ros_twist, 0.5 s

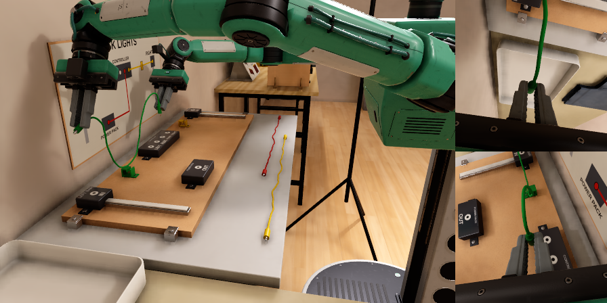R 754 37 166, 8 70 -71, 99 -11 -1, 10. L 755 422 231, -2 51 -86, -100 -4 0, 10. Base. Camera 331 992 425, 20 -90 -37, -98 -22 -1

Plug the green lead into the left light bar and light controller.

right_twist: {linear: {x: 0.004, y: -0.001, z: -0.023}, angular: {x: 0.00, y: 0.00, z: 0.00}}
right_gripper: {position: 0.000}
left_twist: {linear: {x: 0.000, y: 0.000, z: -0.023}, angular: {x: 0.00, y: 0.00, z: 0.00}}
left_gripper: {position: 0.000}
cmd_vel: {linear: {x: 0.000, y: 0.000}, angular: {z: 0.000}}
